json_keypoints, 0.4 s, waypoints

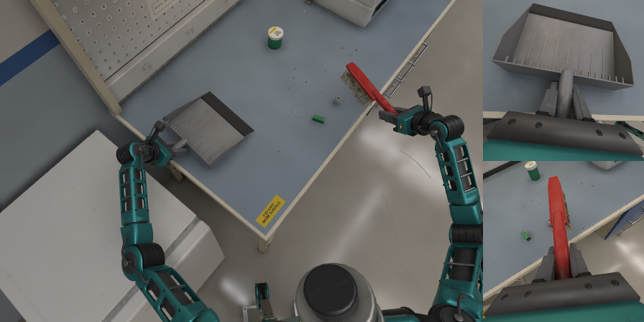R 653 -330 126, 69 26 -67, 36 -93 0, 26. L 638 357 31, 41 -50 -76, -78 -63 0, 26. Camera 159 175 973, 40 -3 -92, -9 -100 -1
{"right": {"points": [570.4, -361.5, 206.7, 645.0, -308.5, 125.8, 661.3, -351.7, 125.8]}, "left": {"points": [588.9, 417.2, 123.1, 619.8, 342.5, 31.4, 655.6, 371.7, 31.3]}}

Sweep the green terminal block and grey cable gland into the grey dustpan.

{"right": {"points": [569.2, -361.9, 207.1, 649.2, -320.9, 127.0, 656.3, -339.6, 127.0]}, "left": {"points": [596.1, 359.8, 144.0, 633.5, 284.3, 57.9, 650.3, 295.3, 57.9]}}
